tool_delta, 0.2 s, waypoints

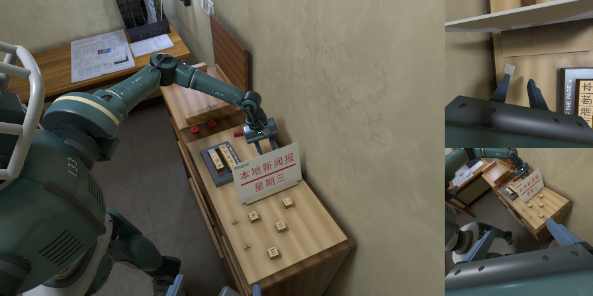R -47 467 128, 3 64 77, 99 10 -12, 110. L 99 785 675, 27 94 -21, -96 25 -11, 37. Base. Camera 1697, -6 74 67, 100 8 0

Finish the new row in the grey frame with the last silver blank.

R500500500 L497476518494518505500 B500500500
